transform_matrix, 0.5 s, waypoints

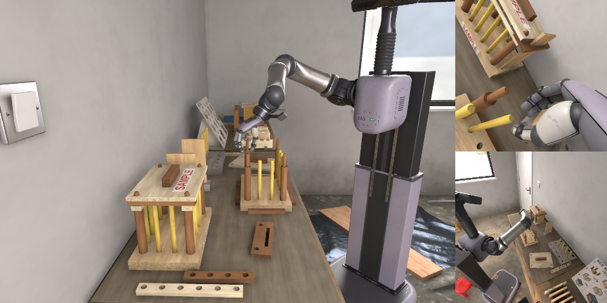R 612 -154 206, -1 -4 -100, 91 -42 1, 20, tips 12 23 105, 20 56 105, 5 56 106, -8 34 55. Base. Camera 1242 582 483, -57 -77 -28, -80 60 -2
matrix: 0.424 0.906 -0.012 0.612 0.905 -0.424 -0.039 -0.154 -0.041 0.006 -0.999 0.206; gripper: 0.020; thumb: 0.012 0.023 0.105; index: 0.020 0.056 0.105; middle: 0.005 0.056 0.106; ring: -0.008 0.034 0.055
base: 0.000 0.000 0.000

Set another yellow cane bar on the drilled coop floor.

matrix: 0.534 0.846 -0.007 0.580 0.845 -0.534 -0.017 -0.346 -0.018 0.003 -1.000 0.226; gripper: 0.021; thumb: 0.013 0.023 0.105
